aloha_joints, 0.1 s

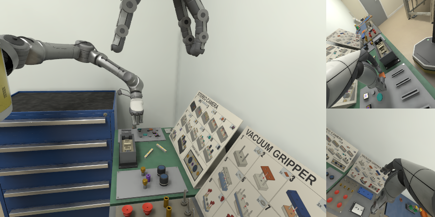R joints 81 85 -40 99 -93 92 -146, 569 -335 499, 0 0 -100, 100 0 0, 104, tips 9 -10 133, 25 112 135, 7 113 135, -11 113 131. L joints 61 74 -78 103 120 -47 -65, 568 313 66, 1 0 -100, -4 100 0, 5, tips 17 -36 122, 19 -65 124, 7 -48 68, -11 -46 61. Torso joints 794. Base. Camera 516 -672 509, 19 93 -32, 98 -18 4
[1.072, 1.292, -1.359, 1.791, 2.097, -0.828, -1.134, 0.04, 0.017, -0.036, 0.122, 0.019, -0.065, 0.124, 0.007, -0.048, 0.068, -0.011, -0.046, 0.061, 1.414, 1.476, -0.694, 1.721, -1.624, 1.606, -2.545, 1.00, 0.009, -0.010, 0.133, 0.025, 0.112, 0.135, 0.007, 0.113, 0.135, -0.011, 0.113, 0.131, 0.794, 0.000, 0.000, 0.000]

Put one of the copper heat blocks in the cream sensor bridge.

[1.126, 1.303, -1.405, 1.879, 2.062, -0.772, -1.029, 0.00, 0.018, -0.046, 0.119, 0.020, -0.056, 0.119, 0.007, -0.048, 0.068, -0.011, -0.046, 0.061, 1.417, 1.475, -0.694, 1.719, -1.623, 1.608, -2.546, 1.00, 0.009, -0.010, 0.133, 0.025, 0.112, 0.135, 0.007, 0.113, 0.135, -0.011, 0.113, 0.131, 0.793, 0.000, 0.000, 0.000]
